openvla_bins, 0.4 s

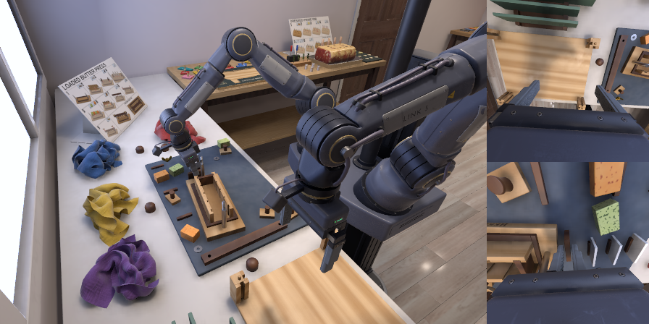R -179 33 1042, 20 73 66, -48 -51 71, 15. L 114 145 526, -2 81 58, -48 -52 71, 110. Base. Camera 1486, 2 -81 -58

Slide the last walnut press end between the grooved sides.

128 128 128 128 128 128 0 128 128 128 128 128 128 255 128 128 128
